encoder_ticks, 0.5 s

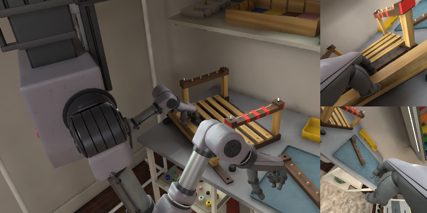R joints 6 8 138 -4 -104 -18, 421 -341 273, 7 -37 -93, 98 18 0, 42, tips 15 18 124, 23 75 126, 5 75 126, -11 40 66, -27 38 59. L joints 2 -3 108 1 -70 0, 496 244 91, 5 -7 -100, -100 0 -5, 25, tips 15 -26 124, 22 -66 125, 5 -66 125, -12 -66 122, -31 -61 110. Torso joints 688. Base. Camera -13 -759 924, 29 79 -54, 91 -41 -11
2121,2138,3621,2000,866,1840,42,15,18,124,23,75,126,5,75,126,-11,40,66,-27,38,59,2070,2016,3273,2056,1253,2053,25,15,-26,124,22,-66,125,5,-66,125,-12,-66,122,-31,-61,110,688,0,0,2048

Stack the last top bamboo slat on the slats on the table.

2121,2137,3621,2000,867,1840,42,15,18,124,23,75,126,5,75,126,-11,40,66,-27,38,60,2062,2018,3256,2057,1278,2053,10,18,-53,115,21,-52,121,5,-60,122,-13,-62,121,-31,-61,110,689,0,0,2048
